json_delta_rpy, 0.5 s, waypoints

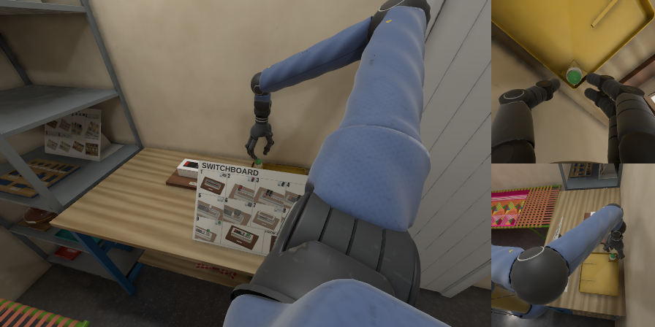R 483 -822 108, 1 1 -100, 51 86 1, 45, tips 0 -35 176, 15 33 178, -15 33 178. Head -58 36. Camera 100 -84 648, 43 -68 -59, -84 -54 0

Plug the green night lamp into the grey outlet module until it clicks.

{"arm": {"position": {"x": 1.5, "y": 0.3, "z": -52.7}, "rotation": {"roll": -0.2, "pitch": 0.0, "yaw": -0.1}, "grip": 0.29, "thumb": {"thumb_x": 0.0, "thumb_y": -0.1, "thumb_z": 0.0}, "index": {"index_x": 0.0, "index_y": 0.1, "index_z": -0.1}, "middle": {"middle_x": 0.0, "middle_y": -0.4, "middle_z": -0.1}}, "head": {"pan": 0.1, "tilt": 0.0}}
